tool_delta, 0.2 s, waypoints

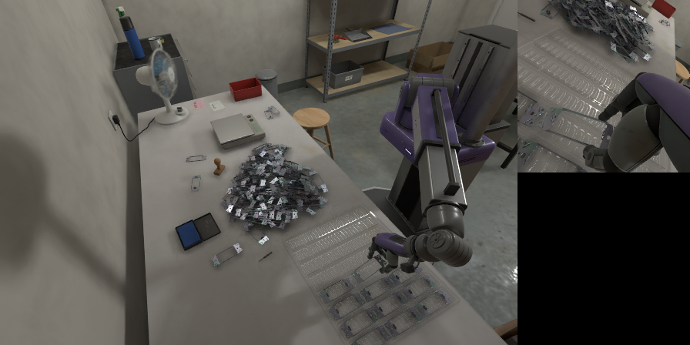R 287 759 397, -18 98 -9, -43 0 90, 17, tips 15 19 122, 16 68 123, 7 33 78, -8 30 70, -17 30 63. Base. Camera 819, -6 68 73, 100 9 0

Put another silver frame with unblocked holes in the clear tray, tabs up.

R499500505500500500485t500505499i500496500m500500500r500500500l501500501 B500500500
